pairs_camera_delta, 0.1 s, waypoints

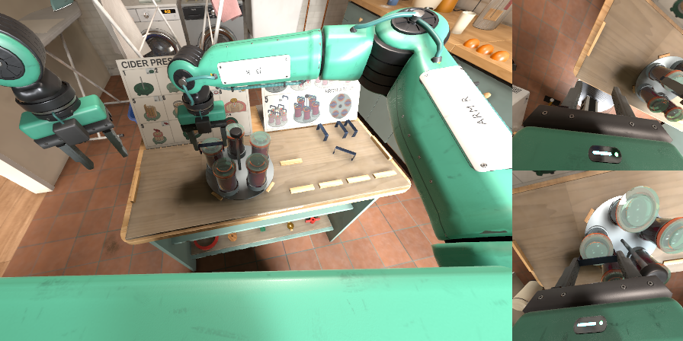R -133 -78 550, 0 60 80, 98 -16 12, 71. L -327 -30 412, 0 60 80, 85 -41 32, 57. Camera 541, 0 -60 -80

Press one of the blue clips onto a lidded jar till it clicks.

R: position x=-3 y=-8 z=+9 rotation rx=-0.1 ry=+0.3 rz=+0.3 grip=-26 | L: position x=+0 y=+0 z=+0 rotation rx=-0.2 ry=+0.4 rz=+0.2
